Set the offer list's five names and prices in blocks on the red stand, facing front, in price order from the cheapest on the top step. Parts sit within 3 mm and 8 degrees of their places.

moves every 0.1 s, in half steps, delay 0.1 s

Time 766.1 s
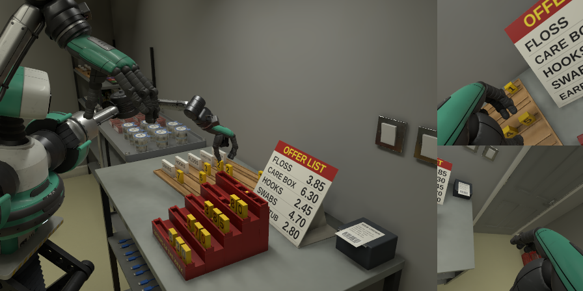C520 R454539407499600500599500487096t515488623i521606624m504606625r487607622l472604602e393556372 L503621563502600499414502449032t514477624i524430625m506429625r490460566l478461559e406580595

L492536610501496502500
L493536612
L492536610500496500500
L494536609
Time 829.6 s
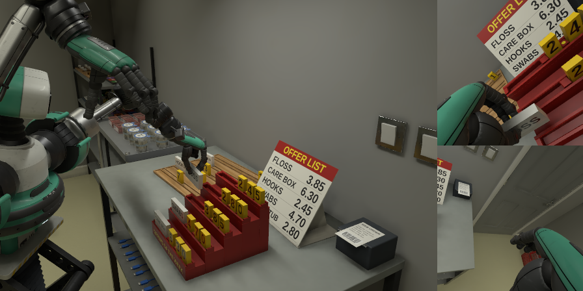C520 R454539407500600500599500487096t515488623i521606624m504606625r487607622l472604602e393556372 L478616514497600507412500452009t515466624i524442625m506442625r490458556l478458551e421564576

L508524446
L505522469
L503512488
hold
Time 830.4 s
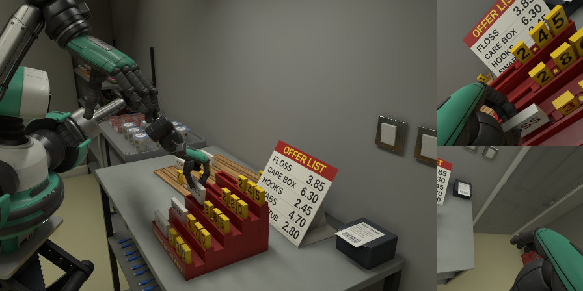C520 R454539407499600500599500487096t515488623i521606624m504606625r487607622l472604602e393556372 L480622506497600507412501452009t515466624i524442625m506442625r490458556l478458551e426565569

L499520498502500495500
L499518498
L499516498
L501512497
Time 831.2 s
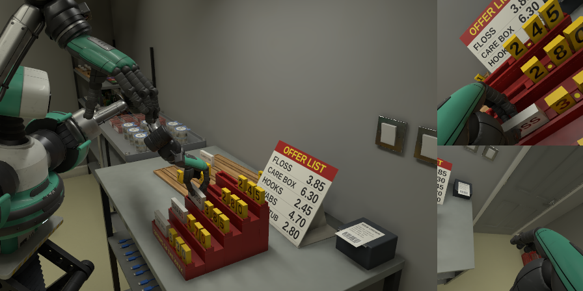C520 R454539407499600500599501487096t515488623i521606624m504606625r487607622l472604602e393556372 L480628506501600506412504452009t515466624i524442625m506442625r490458556l478458551e427567569

L496510506491500495500
L497508504491500495500
hold
L498500501
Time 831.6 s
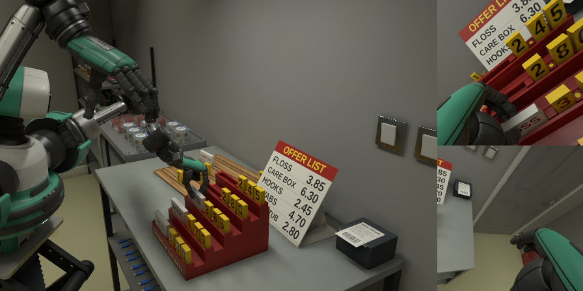C520 R454539407499600500599501487096t515488623i521606624m504606625r487607622l472604602e393556372 L480629506504600501412504452009t515466624i524442625m506442625r490458556l478458551e426569572

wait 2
L500500500t501490497i499506498m500505498r500499500
L500502500t500497499i500502499m500502499
Lt500501500i500499500m500499500r500501500
Lt500501500i500498500r500501500
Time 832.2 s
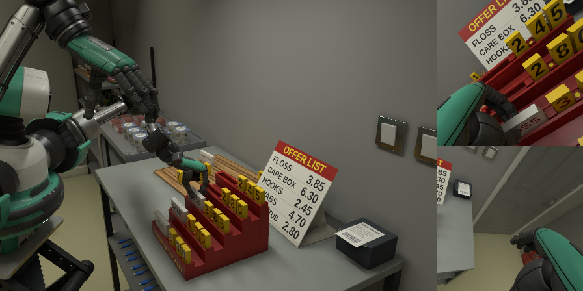C520 R454539407499600500599500487096t515488623i521606624m504606625r487607622l472604602e393556372 L480630506504600501412504452011t514468624i524442625m506441625r490458556l478458551e426569573

L500498500t500501500i500498500m500498500e497492499
L500496500t500502500i500497500m500497500
L500484500t500506500i500493500m500493500r500500501l500501501
L501470502t501509500i500490500m500490500r500502503
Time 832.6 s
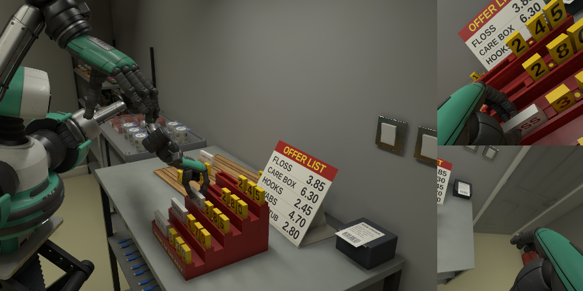C520 R454540407499600500599501487096t515488623i521606624m504606625r487607622l472604602e393556372 L480628506504600501412504452018t514471624i524438625m506437625r490458557l478459551e425568572

L500460504t501506500r500501506l501502505
L498460510l501501504
L500468529r500500503
L503480554r500500502l501501503
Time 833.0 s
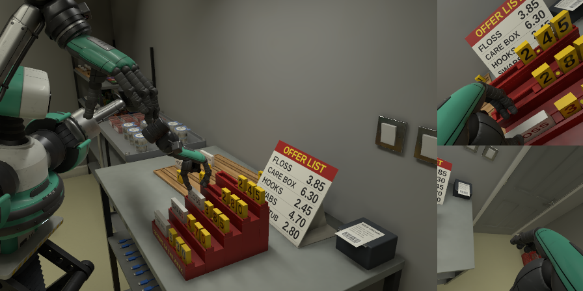C520 R454539407499600500599500487096t515488623i521606624m504606625r487607622l472604602e393556372 L480621509504600501412504452032t515477624i524430625m506430625r490460562l479460556e423566575

L503494582r500500502e455516559
L504502602500498500500r500500502
L504506611r500500502l500500502
L504512613500498500500r500500502
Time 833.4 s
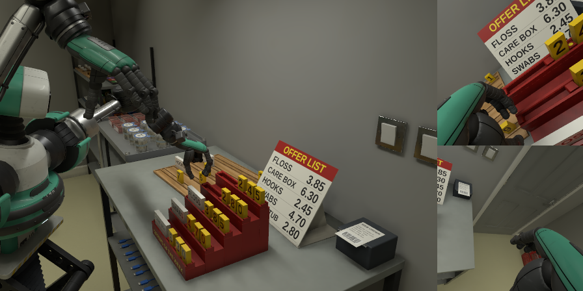C520 R454539407499600500599500487096t515488623i521606624m504606625r487607622l472604602e393556372 L481621528504600500413504451032t515477624i524430625m506429625r490460565l479462558e412572589

L504514613501498502500
L504516613501496502500
L503518614
L502520612500496500500
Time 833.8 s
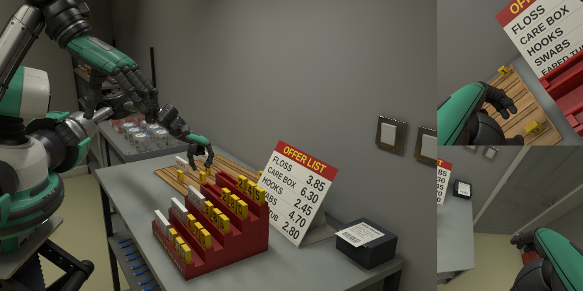C520 R454540407499600500599501487096t515488623i521606624m504606625r487607622l472604602e393556372 L482624552503600500414503450032t515477624i524430625m506429625r490460566l479461560e398583600

L502520612
L504518611501498502500
L504518613501498502500
L504518611500496500500
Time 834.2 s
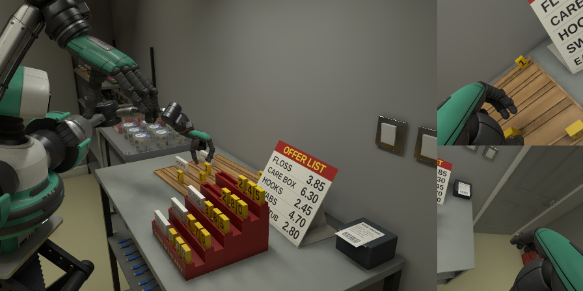C520 R454539407499600500599500487096t515488623i521606624m504606625r487607622l472604602e393556372 L483628576502600500414502448032t515477624i524430625m506429625r490460566l479461560e386592604

L502520612500496500500
L502518612e469526504
L504518611500498500500e476524500
L504520611500496500500e485520501
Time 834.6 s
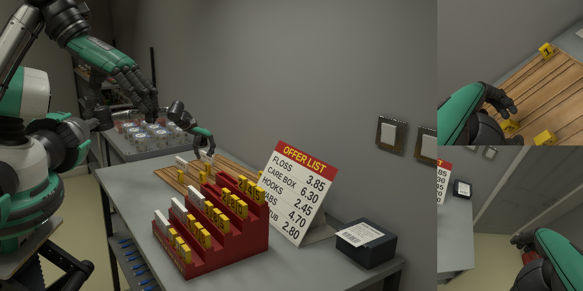C520 R454540407499600500599501487096t515488623i521606624m504606625r487607622l472604602e393557372 L483632599502600499415501447032t515477624i524430625m506429625r490460566l479461560e379597606

L504518611
L502522612501498502500
L504518611
L504518608502498499500
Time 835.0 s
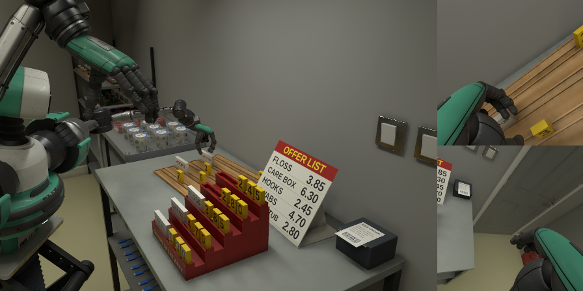C520 R454539407500600500599500487096t515488623i521606624m504606625r487607622l472604602e393556372 L484637623501600499416500446032t515477624i524430625m506429625r490460566l479461560e379598606

L504516598
L503514582
L503514558
L501514535
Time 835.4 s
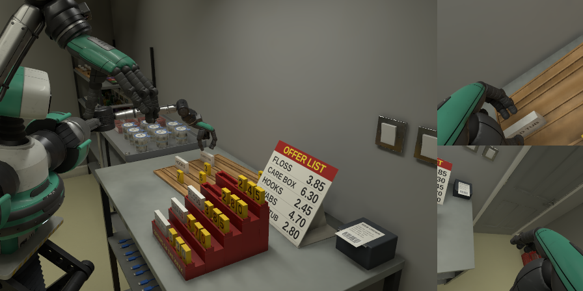C520 R454539407500600500599500487096t515488623i521606624m504606625r487607622l472604602e393556372 L485640641501600499417501445032t515477624i524430625m506429625r490460566l479461560e382596605

L501508515
hold
hold
hold
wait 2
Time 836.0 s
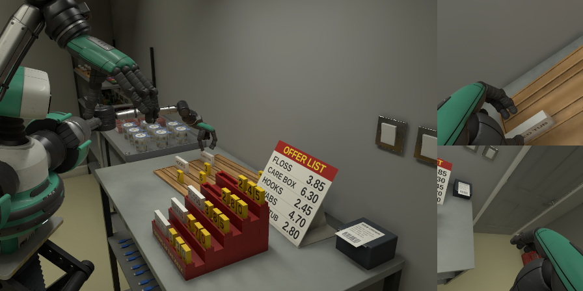C520 R454539407499600500599500487096t515488623i521606624m504606625r487607622l472604602e393556372 L485642643502600500417501445032t515477624i524430625m506429625r490460566l479461560e383595605

L500500500
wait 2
L499514498t500496500i500505500m500505500
L501528497
L500536500t500496500i500505500m500505500
L500534500t500496500i500505500m500505500
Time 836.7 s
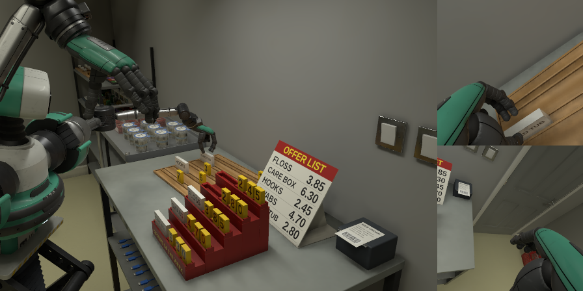C520 R454539407499600500599500487096t515488623i521606624m504606625r487607622l472604602e393556372 L485646642502600500417501445024t515473624i524434625m506434625r490460566l479461560e383596605

L500524500i500505500m500505500
L500514500t500496500i500505500m500505500
L500506500t500496500i500506500m500505500
Lt500496500i500506500m500505500
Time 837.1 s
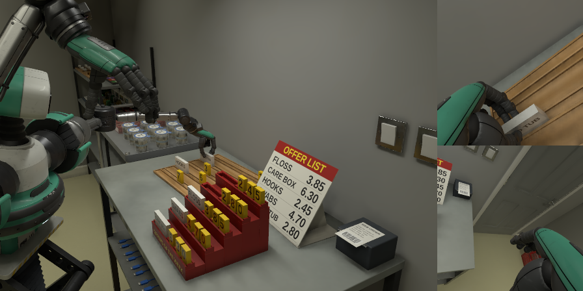C520 R454539407499600500599500487096t515488623i521606624m504606625r487607622l472604602e393556372 L485650643502600500417501445013t515469624i524441626m506440625r490460566l479461560e383596605

Lt500499500i500506500m500505500
Lt500497499i499502499m500501499
Lt501491497i498503498m500502498r500500498l500499499
Lt501485495i498505497m500504497r500500497l501500497
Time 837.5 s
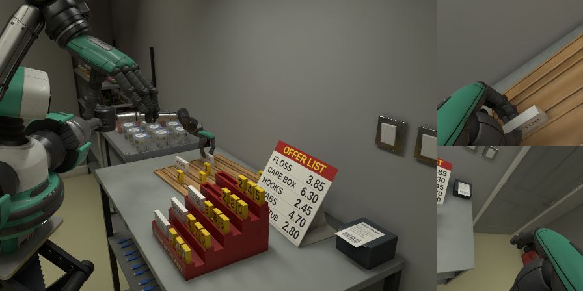C520 R454539407499600500599500487096t515488623i521606624m504606625r487607622l472604602e393556372 L485650642502600500417501445011t515468624i524443626m506442625r490460566l479461559e383596605

L500496500t501485495i499507497m500506497r500500497l501500497
L499484498t501487496r500500497l501500497
L500472496r500500497l501500497
L503462483r500500497
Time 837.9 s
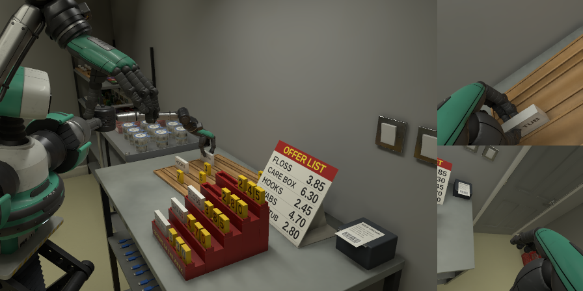C520 R454539407499600500599501487096t515488623i521606624m504606625r487607622l472604602e393556372 L485648642502600500417501445010t515467624i524443625m507442625r490460562l479461555e383596605

L505458464i498507498r500500497l500500498
L508456437
L508452414r500499497l500499498
L511450400501500502500
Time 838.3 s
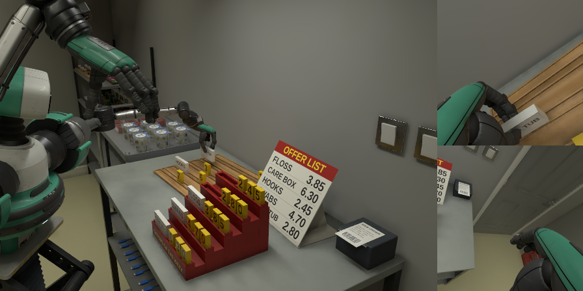C520 R454539407499600500599501487096t515488623i521606624m504606625r487607622l472604602e393556372 L487638630502600500417502445010t515467624i524443626m507442625r490460559l479461553e381596605

L509450396
L507452393501502502500r499499499l500499499
L507454393501504502500
L506458391
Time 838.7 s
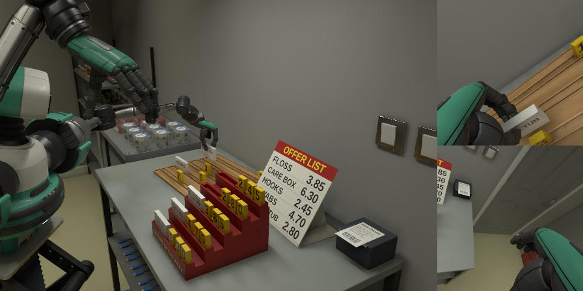C520 R454539407499600500599501487096t515488623i521606624m504606625r487607622l472604602e393556372 L488628608501600501416502446010t515467624i524443626m507442625r490459557l479459551e383594605

L504458390501502502500r500499499l500499499
L504458390502502504500
Re500500500 L504460390502504504500e541464488
L504460390
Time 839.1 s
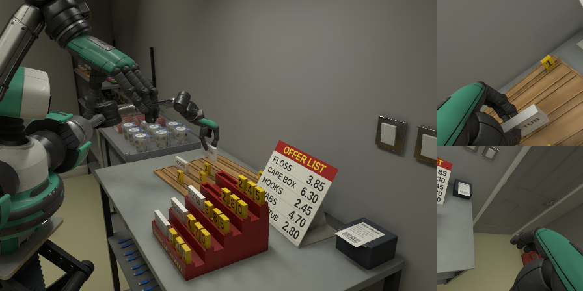C520 R454539407499600500599500487096t515488623i521606624m504606625r487607622l472604602e393556372 L489620585499600503415501447010t515467624i524443626m507442625r490458556l478458551e391589603

L503458393501502502500
L502462391501502502500
L503462388503504501500
L505464387503504501500e555448461
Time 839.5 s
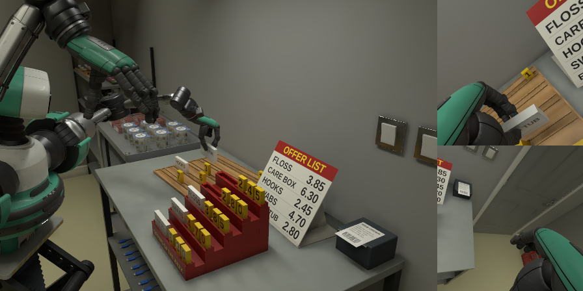C520 R454539407499600500599500487096t515488623i521606624m504606625r487607622l472604602e393556372 L489612562499600504414501449010t515467624i524443626m507442625r490458556l478458551e401580598

L505468387501504502500e554446455
L505474387501502502500e557450447
L506486385502504504500e561458438
L507500384e558464435
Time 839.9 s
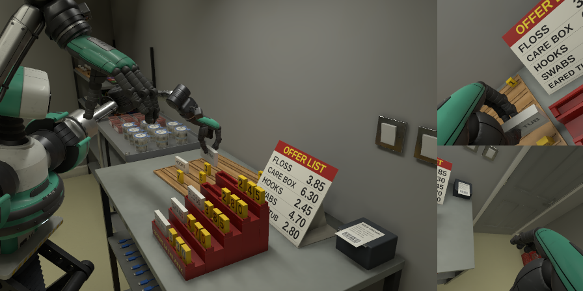C520 R454539407499600500599500487096t515488623i521606624m504606625r487607622l472604602e393556372 L490607538497600506413501451010t515467624i524443626m507442625r490458556l478458551e413570586

L509516387503504501500e556472432
L511526400
L509526416
L506526442
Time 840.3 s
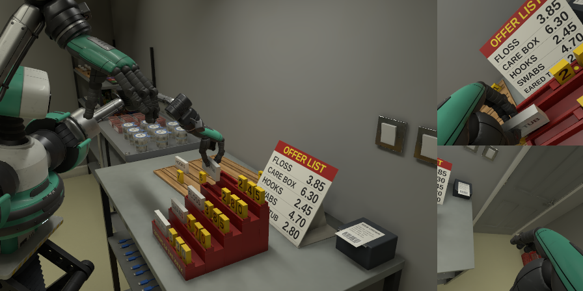C520 R454540407499600500599500487096t515488623i521606624m504606625r487607622l472604602e393556372 L492611517497600508412501452010t515467624i524443626m507442625r490458556l478458551e424566573

L504522467
L502514486
hold
hold
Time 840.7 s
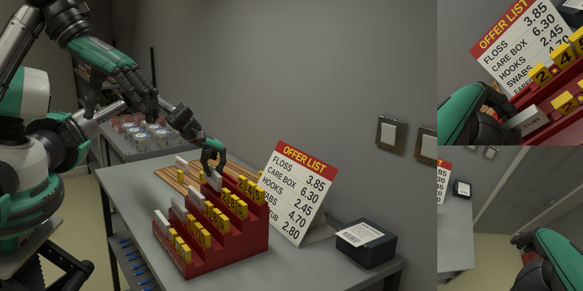C520 R454539407499600500599501487096t515488623i521606624m504606625r487607622l472604602e393556372 L493614513497600508412501452010t515467624i524443626m507442625r490458556l478458551e427566569

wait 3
L499498503
hold
hold
L500498500
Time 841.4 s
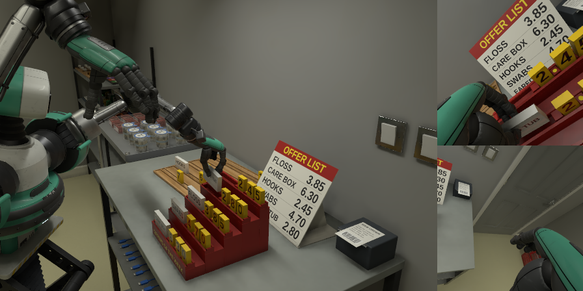C520 R454539407499600500599501487096t515488623i521606624m504606625r487607622l472604602e393556372 L493614513497600507412501452010t515467624i524443626m507442625r490458556l478458551e427566570

hold
L500500500
L499508498501498497500
L499516498502498495500
L499518498502498495500
L500518500
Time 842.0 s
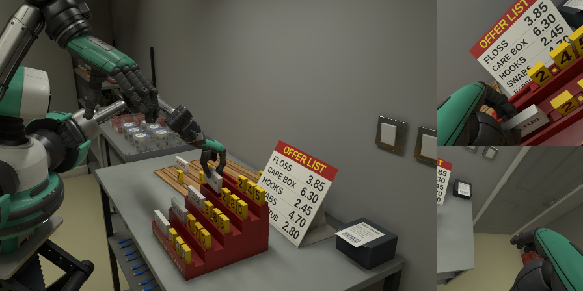C520 R454539407499600500599501487096t515488623i521606624m504606625r487607622l472604602e393556372 L493616513499600508413503451010t515467624i524443626m507442625r490458556l478458551e427567569

L499514498
L501510497e501498497
L501508497t502487496r500499500e500494496
L500508500497500499500
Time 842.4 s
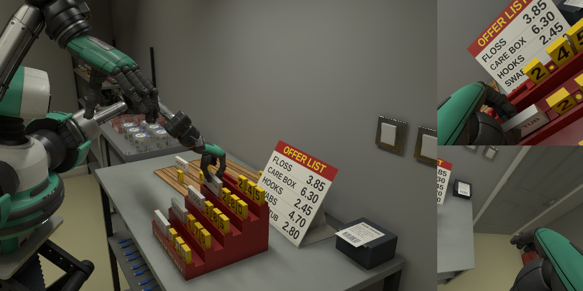C520 R454539407499600500599500487096t515488623i521606624m504606625r487607622l472604602e393556372 L493619512500600509413504451010t515467624i524443626m507442625r490458556l478458551e427567569

L498510501494500496500
L498510505491500495500
L496510506491500495500
L495506504491500495500
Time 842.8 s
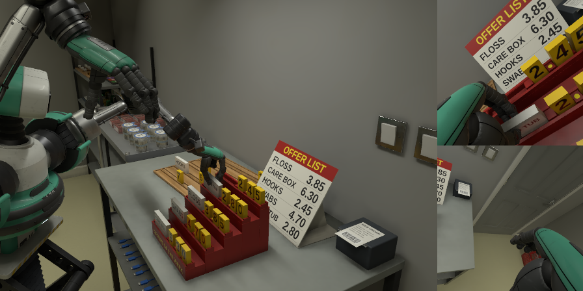C520 R454539407499600500599501487096t515488623i521606624m504606625r487607622l472604602e393556372 L493622513502600504413504451010t515467624i524443626m507442625r490457556l478458551e426569572

L497502504494500496500
hold
hold
hold
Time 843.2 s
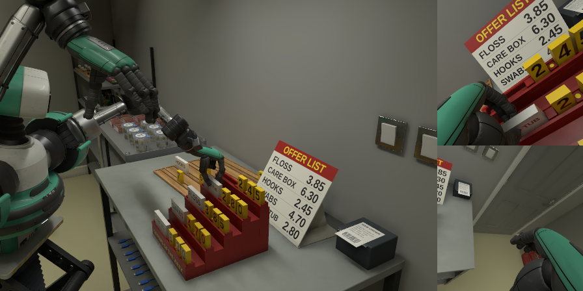C520 R454539407499600500599501487096t515488623i521606624m504606625r487607622l472604602e393556372 L493622513504600500413504451010t515467624i524443626m507442625r490457556l478458551e425570574

L500500500t501494499i500504499m499503499
L500502500t501500500i500501500m500501500
Lt500501500i500499500m500499500
Lt500501500i499498500m500498500
Lt500501500i500497500m500497500
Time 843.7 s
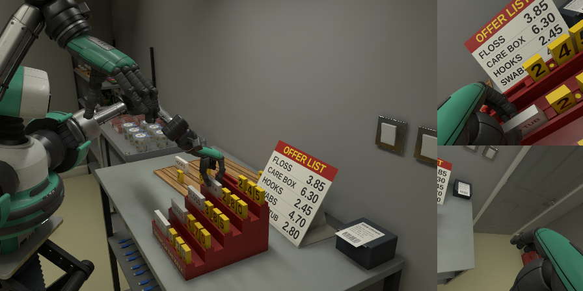C520 R454539407499600500599500487096t515488623i521606624m504606625r487607622l472604602e393556372 L493623513504600500413504451013t515469624i524441626m506441625r490457556l478458551e425570574

L500496500t500502500i500497500m500497500
L500484500t500508500i500489500m500491500r500501502l500501503
L500470500m500491500r500502506
L498462501t500505500m500493500r500501505l501502506
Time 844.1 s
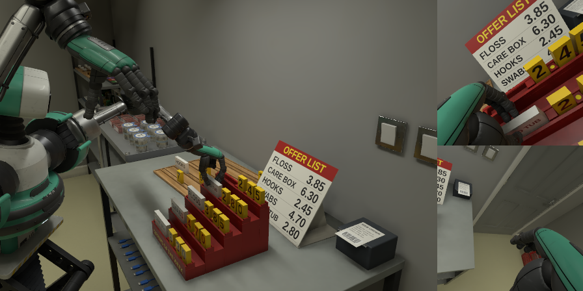C520 R454539407499600500599501487096t515488623i521606624m504606625r487607622l472604602e393556372 L493620513504600500413504451028t515475624i524432626m506433625r490458559l478459553e425569574

L496460506l500501503
L489468523r500500502
L480480542r500500502l500500502
L472494566r500500502
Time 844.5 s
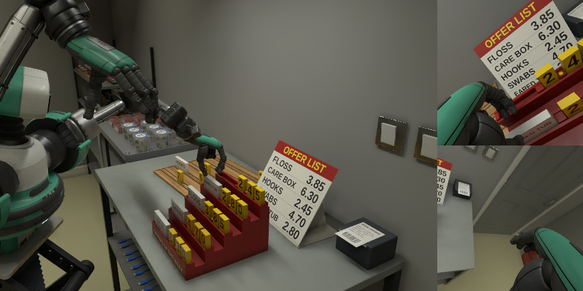C520 R454540407499600500599501487096t515488623i521606624m504606625r487607622l472604602e393556372 L491613517504600500413504451032t515477624i524430626m506430625r490459563l478460556e421568578

L467504584501498502500r500500502e446518563
L464512598r500500502l501500502
L464518603501498502500
L467522604r500501501
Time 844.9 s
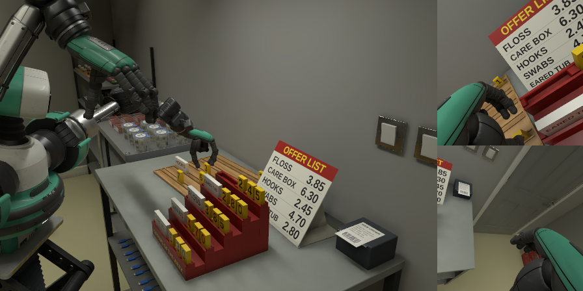C520 R454539407499600500599501487096t515488623i521606624m504606625r487607622l472604602e393556372 L483615537504600501414504450032t515477624i524430626m506430625r490459565l479461559e408575592

L469524603499498503500r500501501
L469526603499496503500
L468528601
L468530601
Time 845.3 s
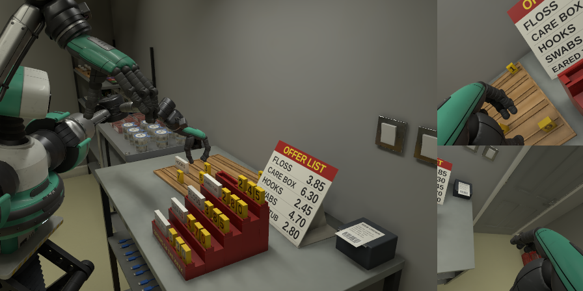C520 R454539407499600500599501487096t515488623i521606624m504606625r487607622l472604602e393556372 L477621558503600500414502448033t515477624i524430626m506430625r490460566l479461559e392587602

L471530602500498500500
L471528602501496502500
L469528603501496502500e427556505
L468528601e429556500
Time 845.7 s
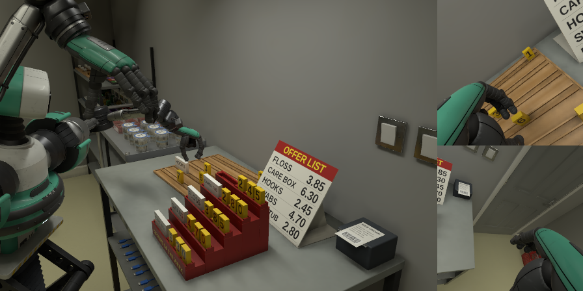C520 R454539407499600500599501487096t515488623i521606624m504606625r487607622l472604602e393556372 L471627580502600500415502447033t515477624i524430626m506430625r490460566l479461559e375599606

L470530600500498500500e436550495
L470530600e441540492
L468530601501498502500e449532491
L469528603501496502500e456528490
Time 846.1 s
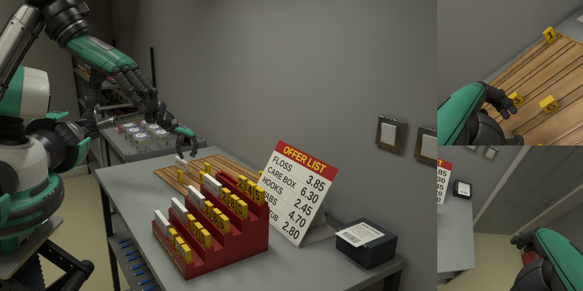C520 R454540407499600500599501487096t515488623i521606624m504606625r487607622l472604602e393557372 L464634601502600500416501446033t515477624i524430626m506430625r490460566l479461559e362608604

L472526600e462524489
L473526588e469520490
L478522575500500500500e479514492
L483520552
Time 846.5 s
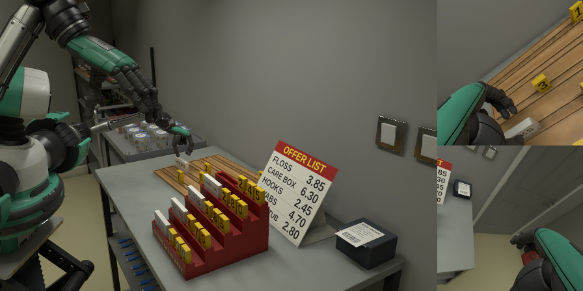C520 R454539407500600500599500487096t515488623i521606624m504606625r487607622l472604602e393557372 L459639620501600499417501445032t515477624i524430626m506430625r490460566l479461559e356613603

L490516531
L495510513
hold
L500500500
